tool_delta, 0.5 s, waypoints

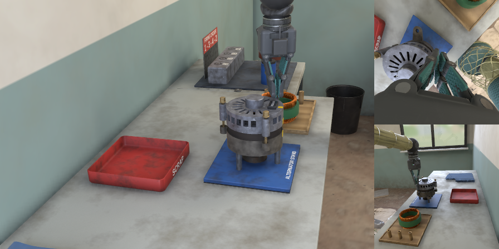R 191 375 1012, 0 100 0, 100 0 1, 3. Camera 1318, -3 41 91, 100 6 0

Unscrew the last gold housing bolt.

R500500499500500405497
